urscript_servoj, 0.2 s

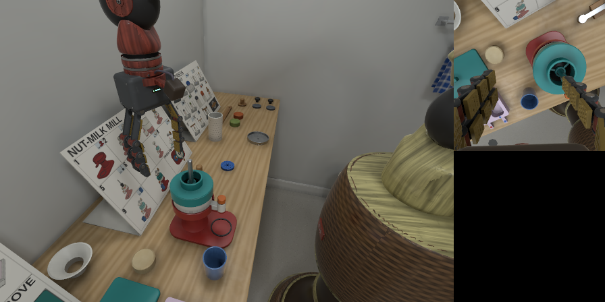R joints -9 16 22 87 0 55 36, 616 89 285, -2 -1 -100, -46 -89 2, 87. Torso joints 273. Base. Camera 412 451 574, 13 -81 -57, -98 -18 3
servoj([-0.1511, 0.2742, 0.3859, 1.5270, -0.0055, 0.9679, 0.6349])
rq_move(86)
set_torso([0.273])
set_base([0.000, 0.000, 0.0000])

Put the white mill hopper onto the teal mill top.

servoj([-0.1763, 0.3291, 0.3834, 1.4768, -0.0044, 0.9545, 0.4938])
rq_move(69)
set_base([0.000, 0.000, 0.0001])
